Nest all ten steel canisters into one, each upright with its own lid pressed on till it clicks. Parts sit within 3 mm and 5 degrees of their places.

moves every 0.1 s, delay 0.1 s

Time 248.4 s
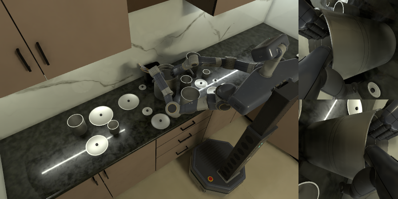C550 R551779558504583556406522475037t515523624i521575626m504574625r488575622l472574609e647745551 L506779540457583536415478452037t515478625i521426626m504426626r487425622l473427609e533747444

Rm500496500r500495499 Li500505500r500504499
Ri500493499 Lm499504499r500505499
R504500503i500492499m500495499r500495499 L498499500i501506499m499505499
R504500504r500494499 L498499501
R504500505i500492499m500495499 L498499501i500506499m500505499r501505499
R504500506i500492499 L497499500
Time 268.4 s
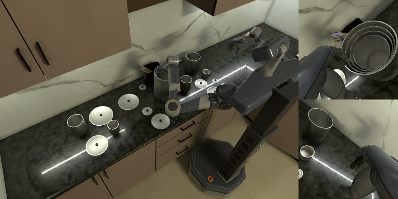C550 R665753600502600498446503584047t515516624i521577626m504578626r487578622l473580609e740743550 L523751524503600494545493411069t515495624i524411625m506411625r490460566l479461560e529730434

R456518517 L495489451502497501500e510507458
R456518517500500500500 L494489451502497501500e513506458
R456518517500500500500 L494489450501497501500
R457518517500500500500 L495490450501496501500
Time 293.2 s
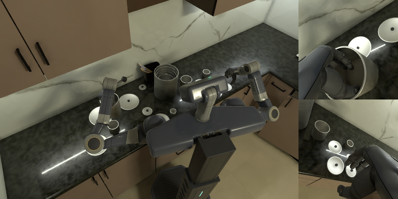C550 R632742503500600500474500597048t515515624i521579625m504579625r487580622l473581609e672744432 L436735450513598485565480427042t518484626i523435625m504420630r490460566l479461559e429712368

L500498499
hold
hold
hold
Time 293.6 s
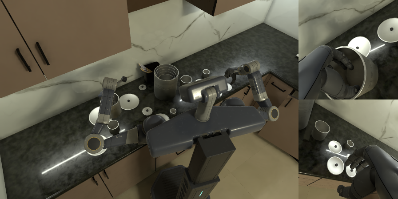C550 R632742503500600500474500597048t515515624i521579625m504579625r487580622l473581609e672744432 L436735450513598485565480427042t518484626i523435625m504420630r490460566l479461559e429712369

B501498499
B505491495
B509481489
B514472483
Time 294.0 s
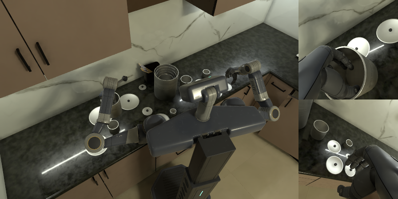C550 R634741503501600500475500597048t515515624i521579625m504579625r487580622l473581609e674744433 L438735452514598485564480426042t518484626i523435625m504420630r490460566l479461559e430712371

B518463477
B521456473
R503501500 B524450470
B526445467
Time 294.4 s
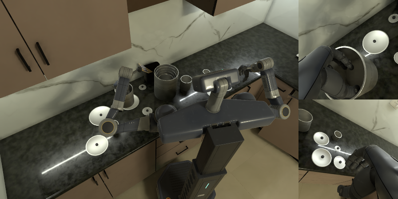C550 R659742511500600500483500598048t515515624i521579625m504579625r487580622l473581609e690744436 L459735474512598484559480421042t518484626i523435625m504420630r490460566l479461559e443712390

B527442465
B528442465
B528442465
B526444466
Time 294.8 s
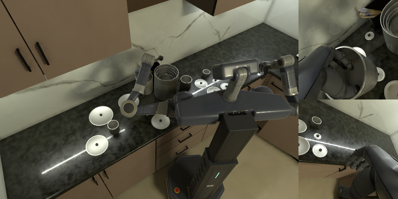C550 R694742517500600500493500600048t515515624i521579625m504579625r487580622l473581609e717744439 L492735502510598482550480416042t518484626i523435625m504420630r490460566l479461559e467712420

B524448468
B523453472
B520460476
B515468481
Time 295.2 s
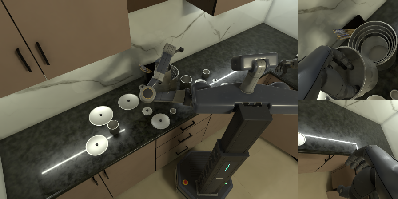C550 R727742519500600500503500600048t515515624i521579625m504579625r487580622l473581609e742744439 L524735523508598482542480411042t518484626i523435625m504420630r490460566l479461559e491712444

B511477486
B507487492
hold
hold
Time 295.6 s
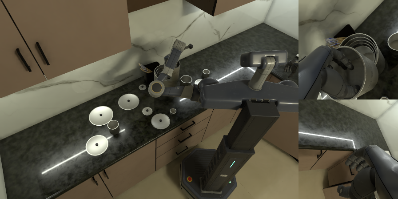C550 R739743519500600500506500600048t515515624i521579625m504579625r487580622l473581609e754744439 L537735530507598481538480410042t518484626i523435625m504420630r490460566l479461559e503712455

hold
hold
hold
hold
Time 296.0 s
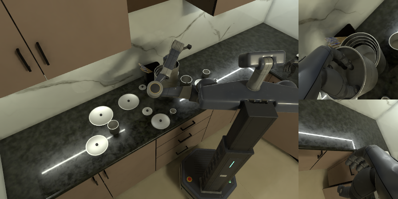C550 R737742519501600500506500600048t515515624i521579625m504579625r487580622l473581609e754744439 L535735530508598481538480410042t518484626i523435625m504420630r490460566l479461559e503712455

hold
hold
hold
hold
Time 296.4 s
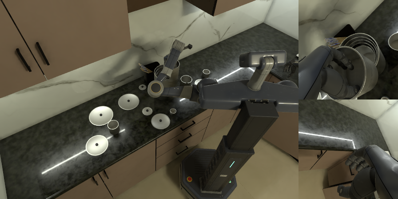C550 R738742519500600500506500600048t515515624i521579625m504579625r487580622l473581609e754744439 L535735530508598481538480410042t518484626i523435625m504420630r490460566l479461559e503712455

L498500507500502500500
L495500517500505500500
L492501525500507500500
L490502530501508501500
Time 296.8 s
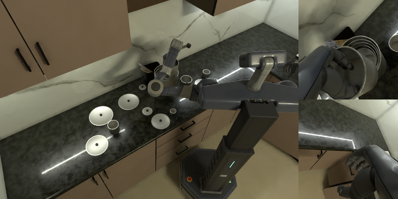C550 R738742519500600500506500600048t515515624i521579625m504579625r487580622l473581609e754744439 L534735535507598481534479408042t518484626i523435625m504420630r490460566l479461559e503713458

L491502530501508501500e503500518
L492501525501507500500
L494500517501506500500
L497500510
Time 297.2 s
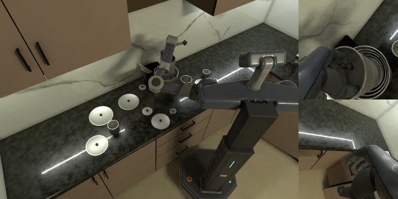C550 R738742519500600500506500600048t515515624i521579625m504579625r487580622l473581609e754744439 L529736548505598481523480405042t518484626i523435625m504420630r490460566l479461559e505713466

L499499504501501501500
hold
hold
hold
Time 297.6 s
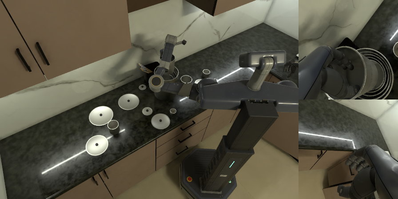C550 R738742519500600500506500600048t515515624i521579625m504579625r487580622l473581609e754744439 L529737550504598481521481404042t518484626i523435625m504420630r490460566l479461559e505714469

L500498499500500500500
L500503499
L500510499
L500519499
L500526499e498513495
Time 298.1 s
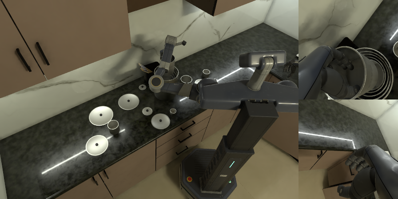C550 R738742519500600500506500600048t515515624i521579625m504579625r487580622l473581609e754744439 L529739550504598481521480404042t518484626i523435625m504420630r490460566l479461559e505715468

L500531499
L499532499
L500529499
L501523499
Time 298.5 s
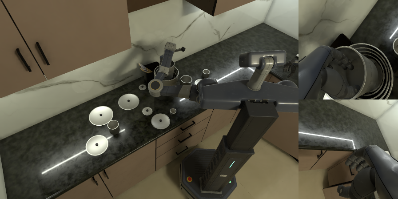C550 R738742519500600500506500600048t515515624i521579625m504579625r487580622l473581609e754744439 L529753550504598481521480404042t518484626i523435625m504420630r490460566l479461559e504723466

L500519499
L500516499e500507497
L500515498e500506497
L500516499e501509499
